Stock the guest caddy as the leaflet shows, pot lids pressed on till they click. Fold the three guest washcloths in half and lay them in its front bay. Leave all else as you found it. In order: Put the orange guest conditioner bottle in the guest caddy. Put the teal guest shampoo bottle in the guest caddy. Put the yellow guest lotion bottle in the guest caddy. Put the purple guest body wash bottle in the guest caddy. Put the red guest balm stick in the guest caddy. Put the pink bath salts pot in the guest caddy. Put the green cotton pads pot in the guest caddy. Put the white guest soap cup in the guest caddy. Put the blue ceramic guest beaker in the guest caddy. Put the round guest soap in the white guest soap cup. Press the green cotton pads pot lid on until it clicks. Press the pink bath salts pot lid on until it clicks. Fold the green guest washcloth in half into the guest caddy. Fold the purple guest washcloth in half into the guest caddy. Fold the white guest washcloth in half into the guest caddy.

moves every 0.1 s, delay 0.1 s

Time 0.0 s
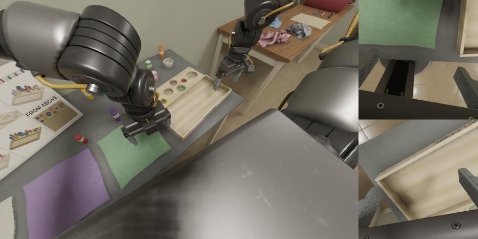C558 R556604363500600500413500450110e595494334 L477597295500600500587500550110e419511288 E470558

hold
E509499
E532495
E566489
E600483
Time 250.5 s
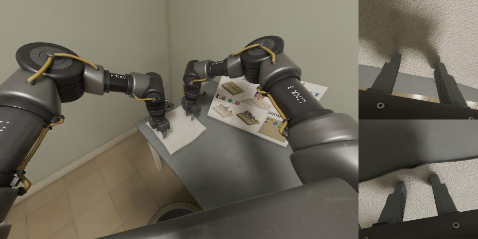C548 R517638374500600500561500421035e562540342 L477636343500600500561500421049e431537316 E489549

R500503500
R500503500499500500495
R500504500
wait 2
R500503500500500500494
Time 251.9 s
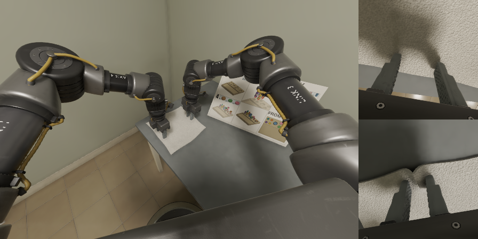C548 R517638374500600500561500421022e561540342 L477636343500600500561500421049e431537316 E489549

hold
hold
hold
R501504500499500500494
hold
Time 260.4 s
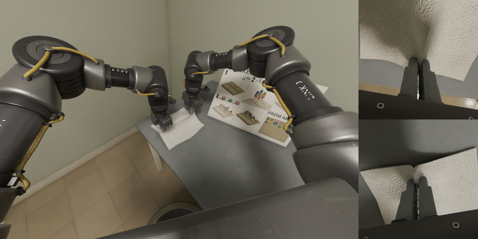C548 R518628374500600499563499422004e563533341 L480628344500600500563500422004e432531315 E489549

R501477501 L498478499
R501477501 L499478499
R502478500 L499478499e501482495
R501478501 L500477500
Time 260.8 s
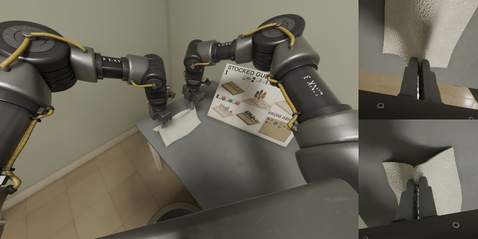C548 R518618375500600499563499422004e564527339 L480618344500600500563500422004e431525313 E489549

R501478501 L500477499
R501477501 L499478499
R501477501 L499478499
R501477501e498483494 L499477500
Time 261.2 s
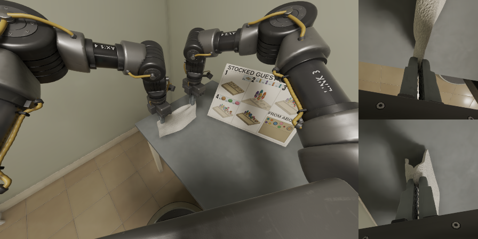C548 R518609375500600499563499422004e564521337 L480609344500600501563500422004e431519311 E489549

R501478501e497484494 L499477500
R501478501e498485494 L499477500
R501478500e498486494 L499478499
R501477500e496482492 L499478499
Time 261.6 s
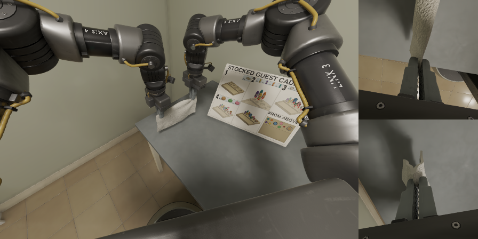C548 R518600375500600499563499422004e563515335 L480600344500600501563500422004e431513308 E489549

R501478501e494480490 L500478499e505481490
R501477501e494481491 L500477499e507477488
R501477501 L499477499e506479489
R501477501 L499477500
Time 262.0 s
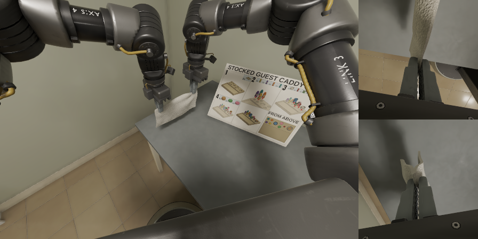C548 R518590375500600499563499422004e561508332 L480590344500600500563500422004e433505304 E489549

R501479501 L499478500
R501480501 L499480500
R501483501 L499483499
R501487501 L500488499
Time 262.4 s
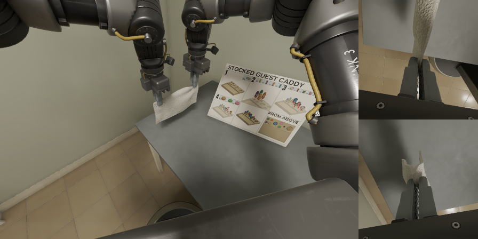C549 R518582375500600499563499422004e560503329 L480582344500600500563500422004e434500301 E489549

R501492501e496492495 L500492500
Re497494496 L499496500
hold
hold
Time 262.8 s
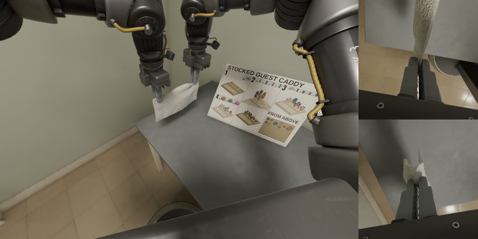C548 R517579375500600499563499422004e558501328 L480579344500600500563500422004e434499301 E489549

hold
hold
hold
hold
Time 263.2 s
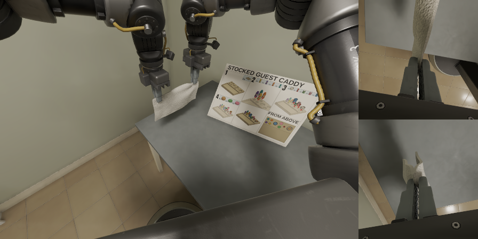C548 R517579375500600499563499422004e558501328 L480579344500600500563500422004e434499301 E489549

hold
hold
hold
hold
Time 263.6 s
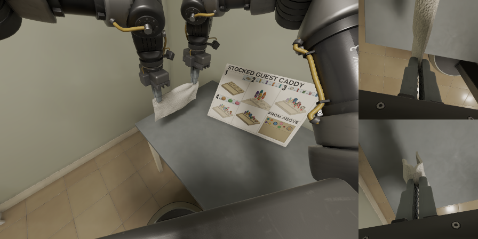C548 R517579375500600499563499422004e558501328 L480579344500600500563500422004e434499301 E489549

hold
hold
hold
hold
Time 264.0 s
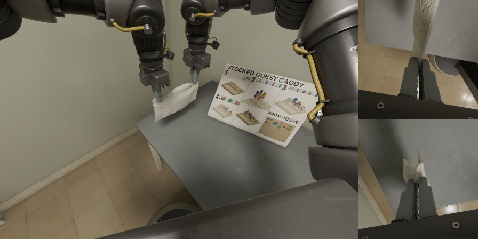C548 R517579375500600499563499422004e558501328 L480579344500600500563500422004e434499301 E489549

B495500500
B482500500
B466500500
B453500500
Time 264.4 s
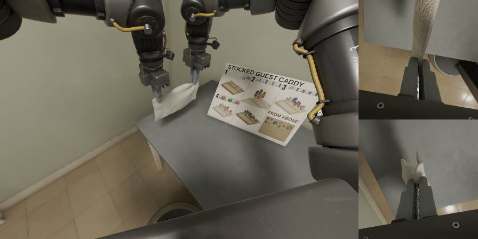C549 R518580374500600498563498422004e559501323 L480580343500600500563500422004e435499296 E489549

B445500500
B443500500
R501499499 B446500500
L498503504499499500500 B454500501
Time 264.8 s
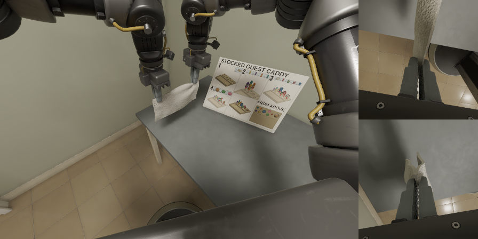C548 R517578375500600499563500422004e559501327 L480578344500600501563501422004e435499299 E489549

B469500501
B484500500
B496500497
B500500491
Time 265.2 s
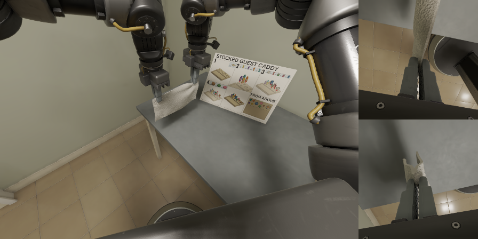C548 R517578375500600499563499422004e558501329 L480579344500600501563500423004e434499302 E489549

B501500484
B500500476
R504499499 L502499498 B500500469
B500500462
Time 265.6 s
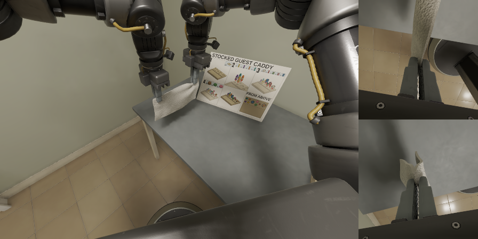C549 R518579375500600499563499422004e560501327 L480579344500600500563500423004e436499301 E489549

B500500455
B500500449
R502500501 B500500443
B501500437
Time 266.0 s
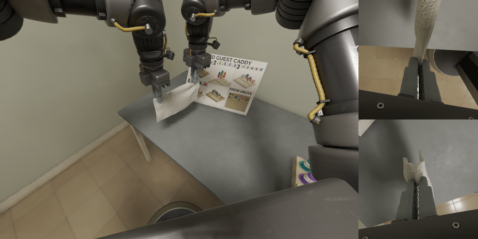C549 R518579375500600499563499423004e561501326 L480579344500600500564500423004e437499302 E489549

L501500498500501501500 B500500432
B500500428
R502501500 B500500424
B500500420
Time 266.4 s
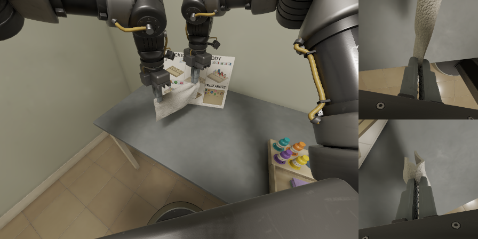C549 R518579375500600499563499423004e562501326 L480579344500600500563500423004e438499303 E489549

L500500500 B500500418
B500500415
B500500413
B500500413
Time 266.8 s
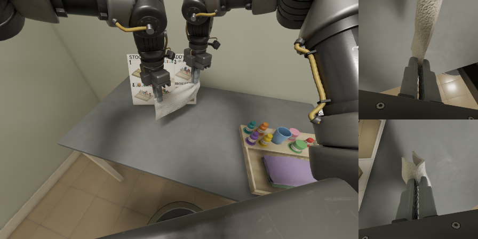C549 R518579375500600499563499423004e559501328 L481579344500600500563500423004e435499301 E489549

B500500412
B500500413
R501500500 B500500412
B500500415
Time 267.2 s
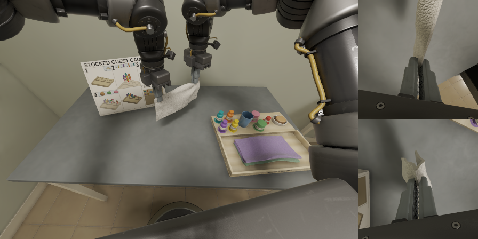C549 R518579375500600499563499423004e563501326 L481579344500600500563500423004e438499303 E489549

B500500417
B500500420
B500500423
B500500428
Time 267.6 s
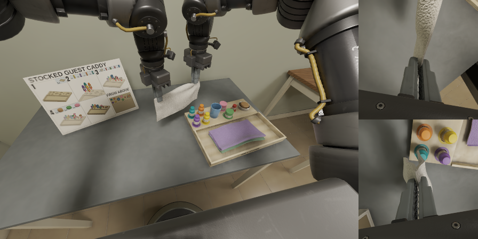C549 R518579375500600499563499423004e562501326 L481579344499600500563501423004e438499302 E489549

R500500500 B500500433
B500500438
B500500443
L498500499 B500500449
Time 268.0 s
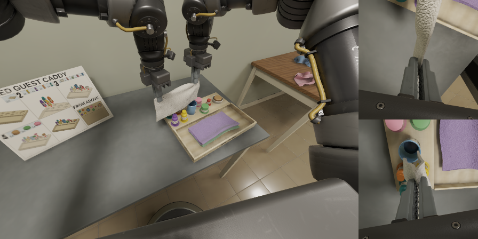C549 R518579375500600499563499423004e561501326 L481579344499600500563501423004e437499302 E489549

R499500501 B500500455
B500500462
B500500469
B500500476
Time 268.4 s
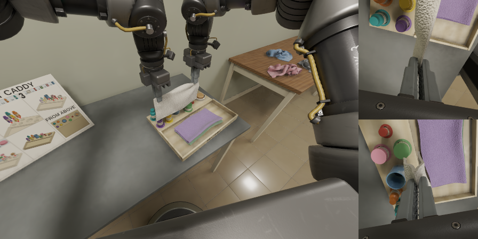C549 R518579375500600499563499423004e560501327 L480579344499600500563501423004e436499301 E489549

R500500500 B500500484
R499500500 L498500499 B500500492
hold
hold
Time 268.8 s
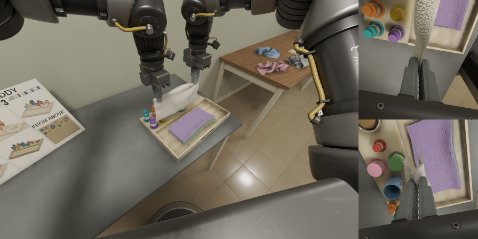C548 R518579375500600499563499423004e558501328 L480579344499600500563501423004e435499301 E489549

hold
hold
hold
R500500500500500500500 L500500500500500500500
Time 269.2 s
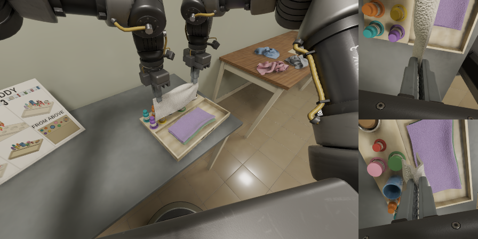C548 R518579375500600499563499423004e558501328 L480579344500600500563501423004e435499301 E489549

hold
hold
hold
hold
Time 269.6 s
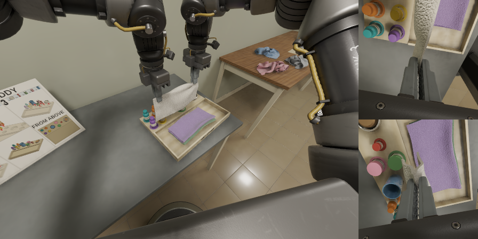C548 R518579375500600499564499423004e559501328 L480579344500600500563501423004e435499301 E489549

hold
hold
hold
hold
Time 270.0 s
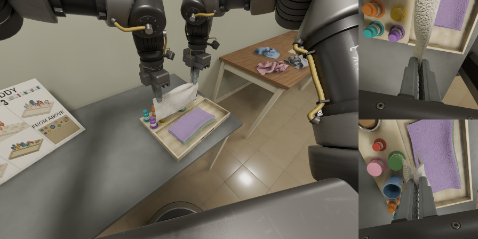C548 R517579375500600499564499423004e558501328 L480579344500600500563501423004e435499301 E489549

hold
hold
R501500501 L501501500
R503502502 L502502501
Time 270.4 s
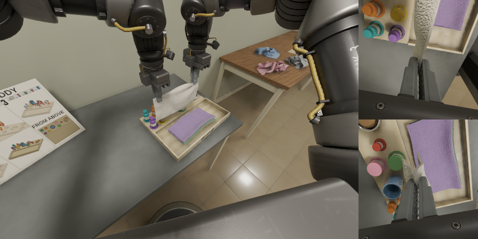C548 R518579375500600499564499423004e558501328 L480579344500600500563501423004e435499301 E489549

R504504504 L504503503500500500500
R506505506500499500500 L506505505500499500500
R507506508 L508507506
R509508509501499500500 L509508507500499500500
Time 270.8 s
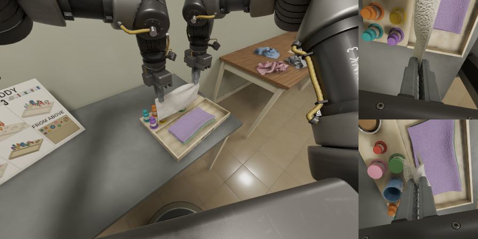C548 R520581377500600498565499424004e559503329 L483581346500600500564500424004e438501302 E489549

R509509509 L510508507500499500500
R509508509501499500500 L510508507500499500500
R509508509 L510508507500499500500
R509508509501499499500 L510508507500499500500
